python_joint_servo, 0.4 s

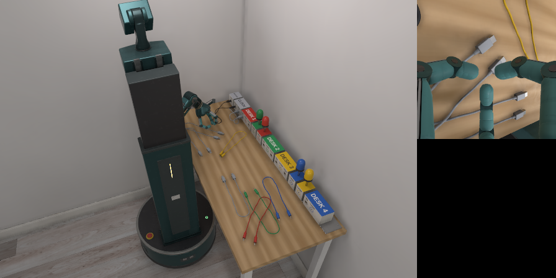R joints 64 -5 125 -2 -84 123, 150 -340 61, -44 -38 -82, -88 38 29, 24, tips 0 -20 137, 18 10 137, -17 10 136. Torso joints 639. Base. Camera -1259 140 1287, 71 -23 -67, -34 -94 -4
arm.servo_j([1.123, -0.088, 2.176, -0.026, -1.463, 2.153])
arm.gripper.move(0.024)
arm.move_thumb(0.000, -0.020, 0.137)
arm.move_index(0.018, 0.010, 0.137)
arm.move_middle(-0.017, 0.010, 0.136)
torso.move(0.639)
base.move(0.000, 0.000, 0.000)

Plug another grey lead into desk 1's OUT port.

arm.servo_j([1.156, -0.072, 1.991, -0.079, -1.277, 2.135])
arm.move_middle(-0.018, 0.010, 0.136)
